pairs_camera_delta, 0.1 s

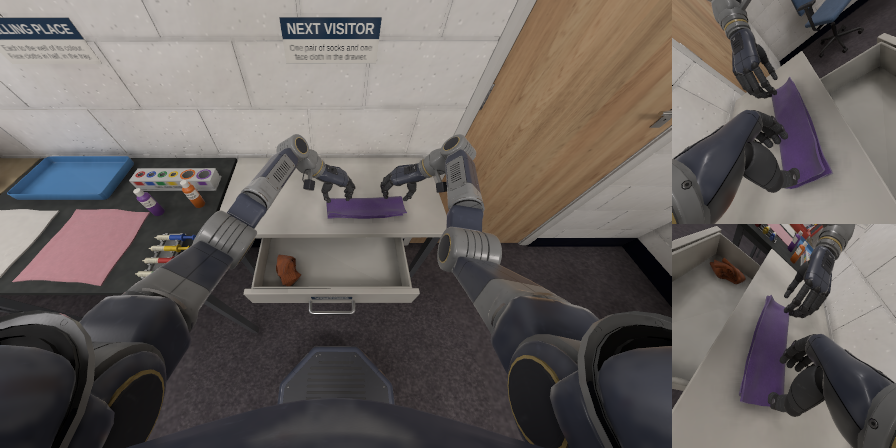R 208 -96 791, -2 52 86, -98 -19 9, 50, tips 15 15 124, 21 79 125, 4 79 125, -12 80 121, -27 82 109. L 7 -89 786, 4 57 82, -98 17 -6, 49, tips 15 -15 124, 21 -79 125, 4 -79 125, -13 -80 121, -27 -82 109. Base. Head 0 55. Camera 1459, 0 -57 -82

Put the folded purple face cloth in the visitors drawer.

R: position x=+0 y=+15 z=+19 grip=-1 thumb thumb_x=+0 thumb_y=+0 thumb_z=+0 middle middle_x=+0 middle_y=+0 middle_z=+0 ring ring_x=-1 ring_y=+0 ring_z=+1 little little_x=+0 little_y=+0 little_z=+0 | L: position x=+0 y=+14 z=+18 grip=+1 thumb thumb_x=+0 thumb_y=+1 thumb_z=+0 index index_x=+0 index_y=+0 index_z=+0 middle middle_x=+0 middle_y=+0 middle_z=+0 ring ring_x=+0 ring_y=+0 ring_z=+0 little little_x=+0 little_y=-1 little_z=+0 | base forward=+0 left=+0 turn_left=+0.0
